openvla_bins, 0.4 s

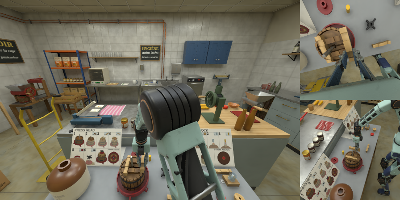R -46 391 623, 1 93 37, 100 0 -2, 21. Base. Camera 817, 0 -93 -37

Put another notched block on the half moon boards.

102 135 127 128 128 128 17 128 128 128
